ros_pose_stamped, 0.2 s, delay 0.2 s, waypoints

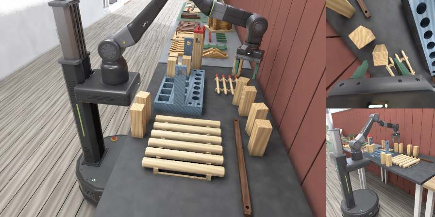R 722 -39 988, -1 0 -100, -90 43 0, 76. Base. Camera 487 -1086 1454, -12 82 -56, 99 15 1
pose: {position: {x: 0.7224, y: -0.0392, z: 0.9881}, orientation: {x: 0.534, y: -0.845, z: 0.000, w: 0.003}}
gripper: {position: 0.0756}
base: {forward: 0.0000, left: 0.0000, turn_left: 0.000}

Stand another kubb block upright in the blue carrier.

pose: {position: {x: 0.7224, y: -0.0397, z: 0.9516}, orientation: {x: 0.534, y: -0.845, z: 0.000, w: 0.003}}
base: {forward: 0.0002, left: 0.0001, turn_left: 0.000}
